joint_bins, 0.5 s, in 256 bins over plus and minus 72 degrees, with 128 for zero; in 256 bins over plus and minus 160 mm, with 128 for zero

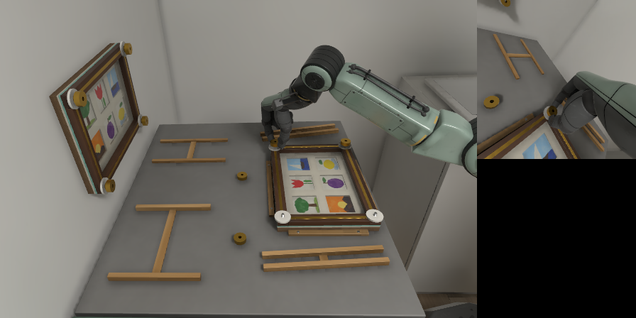R joints -25 26 90 -23 -84 34, 694 213 834, 2 -1 -100, 97 -23 2, 8, tips 17 36 148, 23 73 150, 8 54 84, -14 50 75. Torso joints 583. Base. Camera 186 765 1306, 63 -52 -58, -66 -75 -4

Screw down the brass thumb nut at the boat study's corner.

128 128 128 128 128 128 37 124 114 130 128 141 131 128 128 128 128 128 128 128 128 128 128
